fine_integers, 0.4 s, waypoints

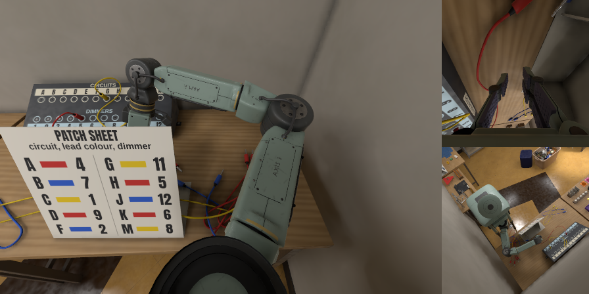R 617 255 904, -22 34 -92, -97 -16 17, 28. Base. Head -2 47. Camera 236 -3 1313, 68 -2 -73, -4 -100 0
61668,25453,90358,-22258,19605,5992,2789,0,0,0,-355,8202

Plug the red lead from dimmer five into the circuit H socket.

61462,23442,91835,-26925,14086,4813,2787,-3,-1,2,-355,8197
